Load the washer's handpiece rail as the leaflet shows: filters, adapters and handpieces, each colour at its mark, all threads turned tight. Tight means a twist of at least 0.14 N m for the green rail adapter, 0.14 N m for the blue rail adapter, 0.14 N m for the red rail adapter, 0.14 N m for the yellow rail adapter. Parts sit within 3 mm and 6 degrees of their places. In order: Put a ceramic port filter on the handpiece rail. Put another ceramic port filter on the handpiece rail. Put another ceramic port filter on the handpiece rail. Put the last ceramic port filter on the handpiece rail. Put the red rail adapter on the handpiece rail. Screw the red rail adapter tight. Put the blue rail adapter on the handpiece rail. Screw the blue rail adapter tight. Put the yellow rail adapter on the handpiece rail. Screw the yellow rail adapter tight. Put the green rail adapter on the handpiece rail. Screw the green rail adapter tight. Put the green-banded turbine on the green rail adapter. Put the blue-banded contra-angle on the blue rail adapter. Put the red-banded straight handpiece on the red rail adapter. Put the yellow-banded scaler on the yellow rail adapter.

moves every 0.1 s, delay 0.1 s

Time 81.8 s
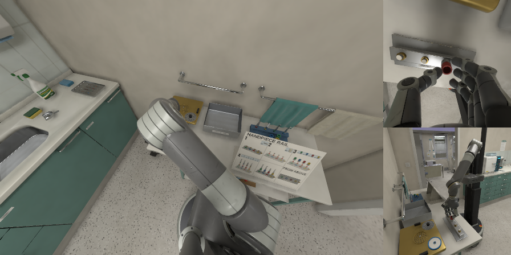C555 R477700373509600500600491497026t500476675i530519677m500526679r470518677e483568298

R501500499500442499500t500499501r500505501
R501499499500442500500t500499501i500504501
R501499499500442500500m500499499r500503500
R501500499500442500500t500499500r500502500
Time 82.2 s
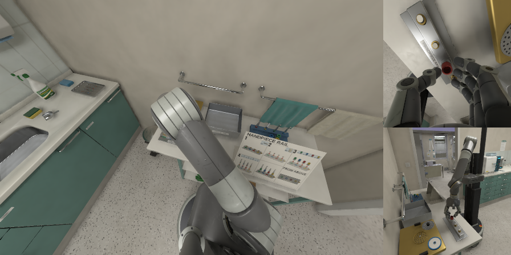C555 R478700373505600508555490583027t500474676i530523678m500525679r470523678e496559303

R501500499500443500500
R502500500500444500500
R502499501499445500500
R502500501499445500500
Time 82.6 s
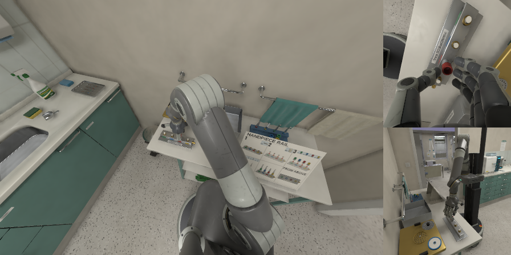C555 R478700373499599510482490598027t500474676i530524678m500524678r470524678e506556308

R501500501500445501500
R501500501500446501500e530504517
R501499501499447500500
R501500501499448500500
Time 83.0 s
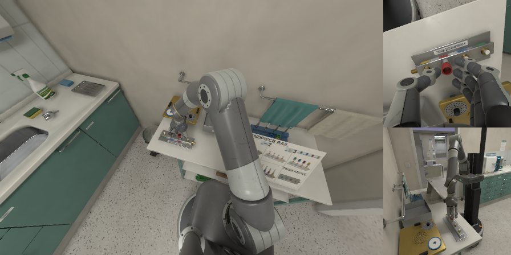C555 R478700373491600505410490543028t500473676i530524678m500524678r470524678e523557318

R501500502500448500500
R501500501500448500500
R500500501500447500500
R500501501500447500500
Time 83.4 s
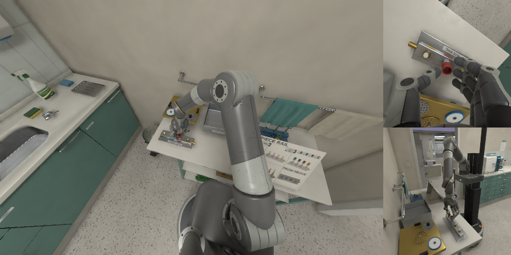C555 R478700373491600497407491465028t500473676i530524678m500524678r470524678e533562324

R499503501500448500500
R499504500500448500500
R498505500500448500500
R498506500500449500500
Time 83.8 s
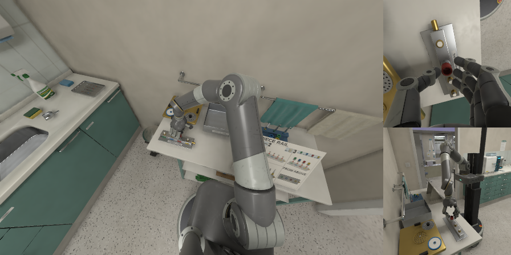C555 R478701373495600492452491413028t500473676i530524678m500524678r470524678e537567328

R499505500500465500500
hold
R500500500500498500500
hold
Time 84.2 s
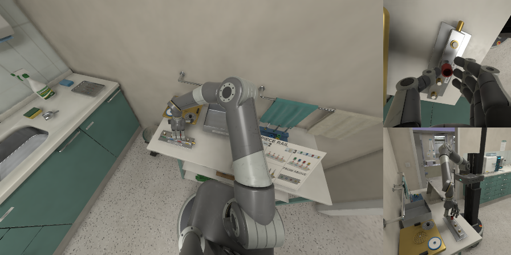C555 R478703374500600491501491400028t500473676i530524678m500524678r470524678e537572331

hold
R500502500t500502500i500497500m500498500r500498500
R500503500t500505500i500495500m500496500r500496500
Ri500495500
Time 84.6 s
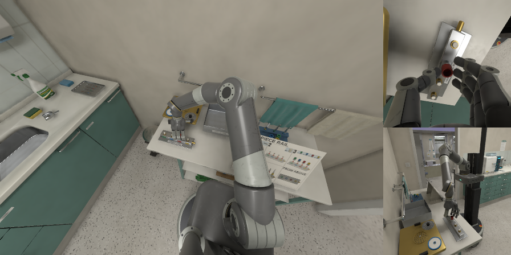C555 R478703374500600491501491400026t500474676i530523678m500524678r470524678e537572331

Rt500499500i500496500m500501500r500496500
R500500500500502500500t500501499i500500499m500499499r500501500
R500500500500507500500t500505498i500499499m500497499r500499500
R501500500500525500500t500509497i500498499m500495499r500498499
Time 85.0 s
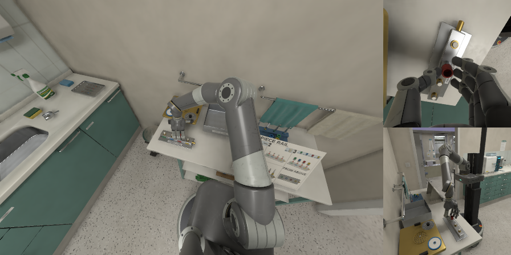C555 R478704374499600491497491401025t500476675i530519677m500524678r470521678e537572331

R502500499500544500500i500497499m500494499
R502500499500552500500
R502500498500553500500
R502500498500553500500m500493498r500499500
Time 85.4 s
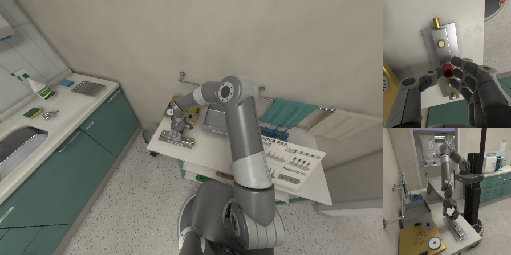C555 R478704374493600494431491428023t500478675i530516677m500524678r470519677e535568328

R501500497500553500500e485485487
R501500497500553500500
R500500497500553500500i500499500
R500500497500553500500
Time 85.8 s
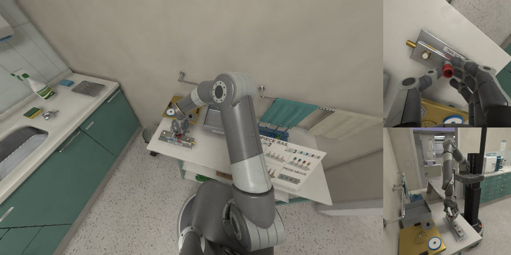C555 R478704373491600500400491500023t500478675i530516676m500524678r470518677e528562322

R500499497500552500500
R499500497500553500500
R498500498500554500500
R498500498500555500500
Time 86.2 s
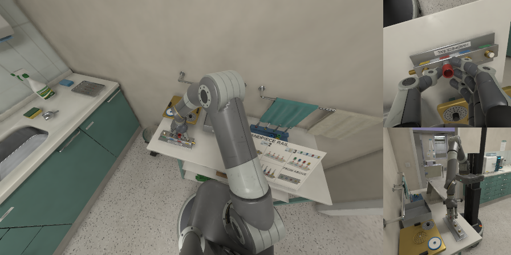C555 R478704373493600507432491572023t500478675i530515676m500524678r470518677e516558316

R498500498500557500500
R498500498500558500500
R497500499500558500500e460506479
R497500500500558500500
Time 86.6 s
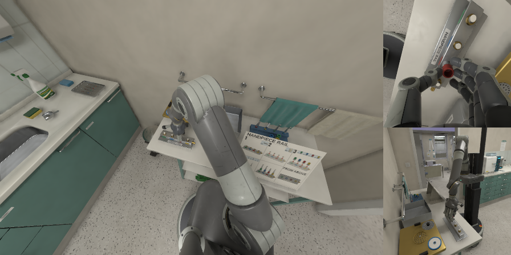C555 R478704372500600509512491599023t500478675i530515676m500524678r470518677e501559307

R498500500500558499500
R498500501500557499500
R498500501500557500500
R499500501500558500500
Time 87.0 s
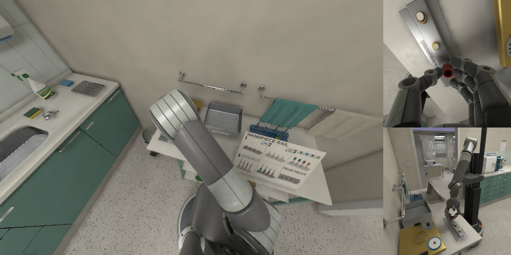C555 R477704373508600505584491553023t500478675i530515676m500524678r470518677e487565301

R500500502500558500500
R500500502500557500500
R501500501500558500500
R501500501500552500500
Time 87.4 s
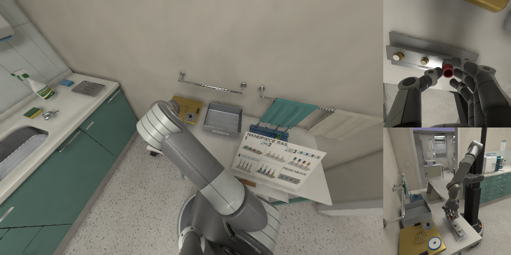C555 R477704373508600497594491468023t500478675i530515676m500524678r470518677e478574298

R500500501500530500500t500506499m500492498
R501500500500509500500
hold
Ri500499500m500491498r500499500
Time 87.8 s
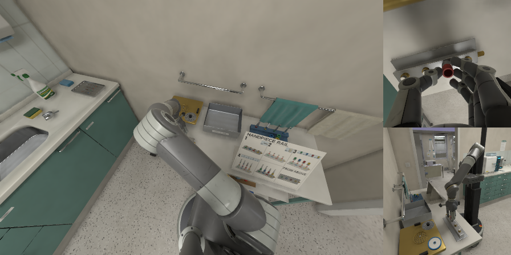C555 R477704374507600495582491444022t500478676i530515676m500524678r470518677e477576298

R500499499t500505498m500494498
R501496499t500501500i500499500m500498500r500499500
R502494499500495500500t500499500i500502500m500501500r500502500
R501491499500475500500t500498500i500503500m500503500r500503500
R501491499500454500500t500498499i500504500r500504500
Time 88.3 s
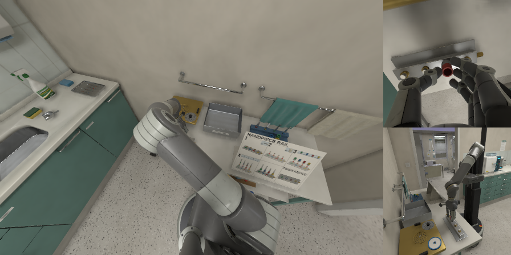C555 R477702373508600496591491459026t500476676i530516676m500525678r470518677e478573297

R501494499500446500500m500502500
R500498499500445500500i500504501m500499500r500503501
R500500499501444500500t500499500i500505501r500503501
R500500498501445500500i500505501
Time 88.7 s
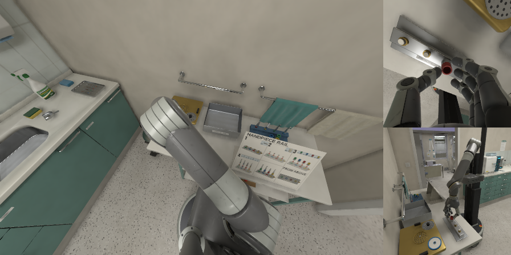C555 R477701373508600504591491540028t500475675i530520677m500526678r470522678e486564299

R501499498500445500500t500499501m500499500
R501499499500445500500i500502501
R501500500500445500500t500499500r500501500
R501500499500445500500
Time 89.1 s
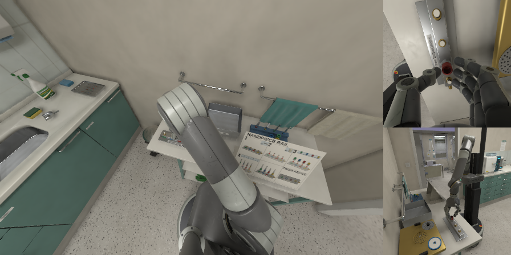C555 R477701373503600509530490595028t500474676i530524678m500525678r470523678e498558304

R502499499500445500500
R502499500500445500500
R502500501500446500500
R501500501499446500500
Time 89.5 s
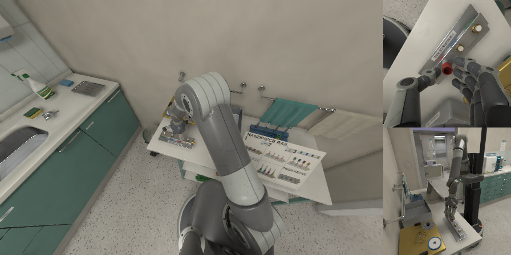C555 R478700373495600509449490585028t500474676i530524678m500525678r470524678e512556311

R501500501499446500500
R501500501500447500500
R502500501500448500500e526508516
R501500502499448500500
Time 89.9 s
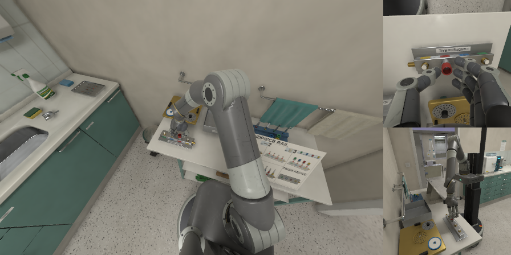C555 R478700373491600503403491520028t500473676i530524678m500525678r470524678e525558319

R501500502499448500500
R501500501500448500500
R499501501500447501500
R499503501500447500500
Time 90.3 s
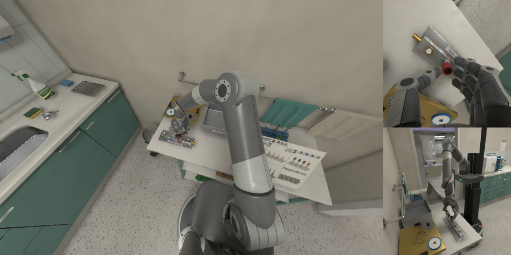C555 R478700374492600495418491444028t500473676i530524678m500525678r470524678e534564326

R500506501500447500500
R498507500500448500500e501516510
R498506500500462500500
R499502500500483500500
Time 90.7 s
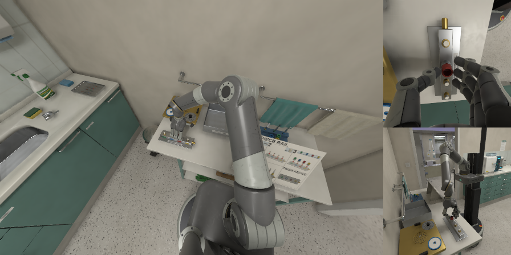C555 R478703373497600491471491405028t500473676i530524678m500525678r470524678e536569329

hold
hold
R500501499i500499500m500498500
R499503500t500509500i500490500m500490500r500491500
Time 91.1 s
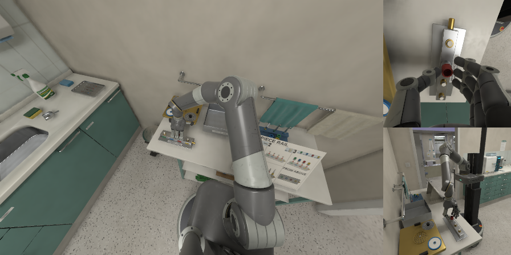C555 R478703374498600491479491403028t500473676i530524678m500525678r470524678e536570330

R500504501t500503499i500498499m500498499r500499500
Rt500511497i500495498m500494498r500495499
Rt500519492i500493496m500488495r500493497
R500501500500502500500t500525489i500489496m500483494r500489496
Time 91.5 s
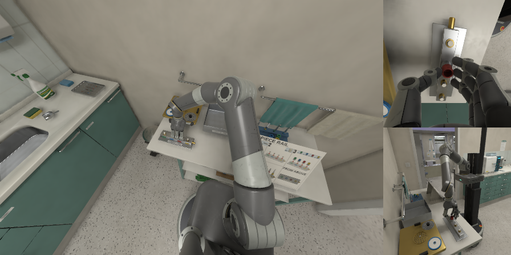C555 R478704374498600491479491403022t500478675i530517676m500524678r470518677e536571330

R500500499500507500500t500523489r500491496
R501500498500522500500t500523490i500492498m500479493r500492498
R501500497500538500500m500477493r500495499
R501500497500548500500
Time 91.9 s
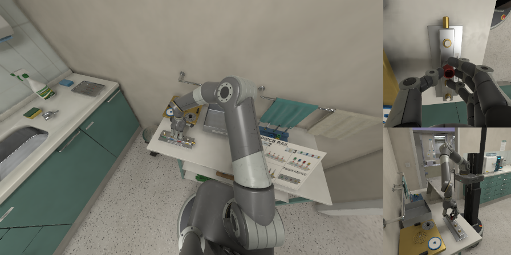C555 R478704374495600492449491415021t500481674i530507673m500525679r470508673e535569329

R501500497500551500500t500522490m500476492
R501500496500552500500i500498500m500475492r500499500
R500500496500552500500r500499500
R500500496500551500500
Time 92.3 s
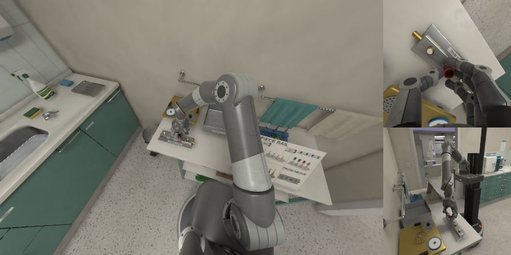C555 R479704374491600498404490475021t500482674i530505673m500526679r470506673e530563324

R499500496500551500500
R498500496500552500500m500473491r500499500
R498500497500552500500
R497500497499552500500
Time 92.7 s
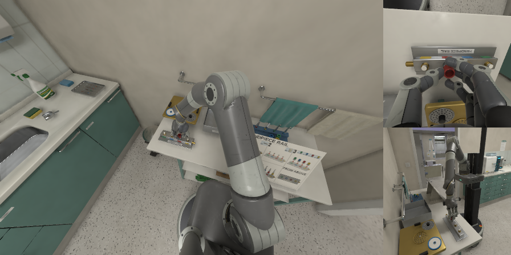C555 R479704373491599505414490550021t500482674i530504673m500526679r470505673e521559318

R497500498499552500500
R497500498500551499500
R497499499500548499500e463501480
R498499500500530500500
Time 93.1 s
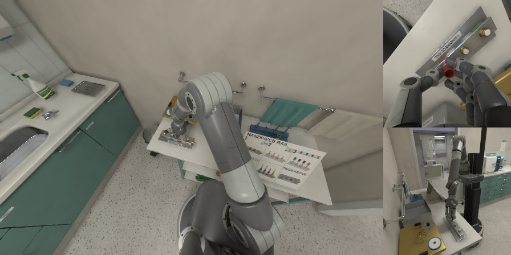C555 R478704372496600509465490593021t500482674i530504673m500526679r470505673e511558313

R499499500500510500500
hold
hold
hold
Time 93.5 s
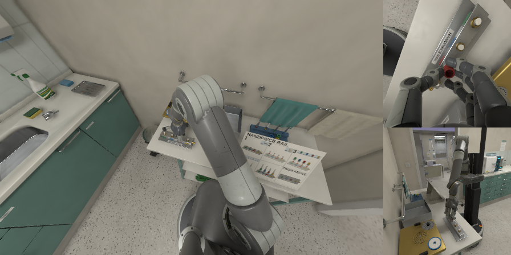C555 R478704372498600510481490598021t500482674i530504673m500526679r470505673e505558309

R500500501500508500500
R499500500500515500500
R499499500499518500500
R499499501499518500500
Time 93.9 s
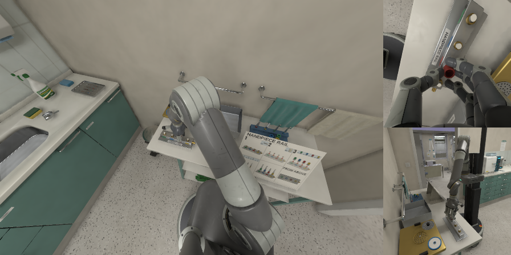C555 R478704372499599510495490599021t500482674i530504673m500526679r470505673e503558308

R499500501500518500500t500521491m500472490
R499499501500517500500
R499499501499513500500
R500500500500497500500
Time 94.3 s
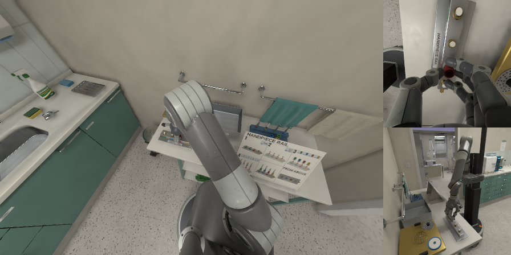C555 R477704372502600509522490597021t500482675i530504673m500526679r470505673e497560305

hold
hold
Ri500499500m500471490r500499500
hold
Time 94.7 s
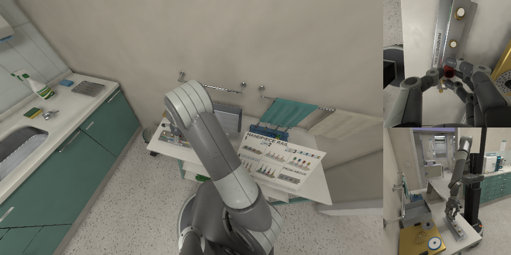C555 R477704372501599510515490598021t500482674i530504673m500526679r470505673e498559306

R500500501500502500500
R500500501499509500500
R499500501499516500500
R499500501499519500500
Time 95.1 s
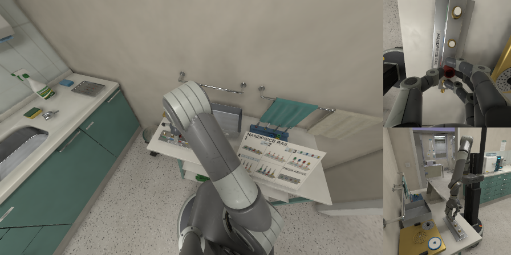C555 R477704372503600509527490596021t500482675i530503673m500527679r470504673e496560305

R499500501499519500500m500470489
R499500501500519500500
R499500501500518501500
R499500502500511501500
